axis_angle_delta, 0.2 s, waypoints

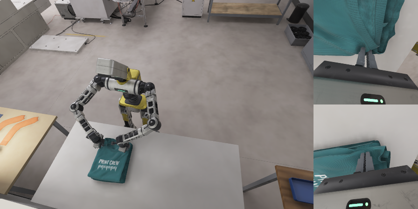R 469 -120 80, -5 -1 -100, -98 -21 5, 3. L 445 108 82, -9 1 -100, -100 2 9, 7. Base. Camera 834 565 1391, -55 -21 -81, -27 96 -6

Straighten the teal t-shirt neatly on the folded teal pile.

right position: 0.1 0.0 0.1; rotation: -0.21 -0.76 -0.62 0.1; gripper: 0.5
left position: 0.1 0.0 0.2; rotation: 0.02 -0.41 -0.91 0.1; gripper: 0.8
